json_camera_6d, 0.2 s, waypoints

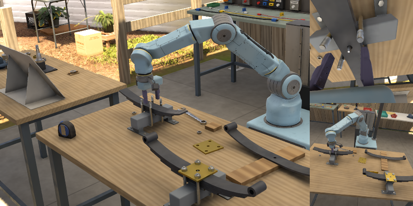R -34 -11 1912, 7 93 37, -77 29 -57, 52. Camera 824, -7 -93 -37
{"arm": {"position": [-0.034, -0.011, 1.912], "rotation": [0.636, 0.241, -0.733, -0.768, 0.288, -0.572], "gripper": 0.052}}

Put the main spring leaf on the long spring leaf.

{"arm": {"position": [-0.034, -0.040, 1.899], "rotation": [0.635, 0.246, -0.732, -0.768, 0.299, -0.566], "gripper": 0.056}}
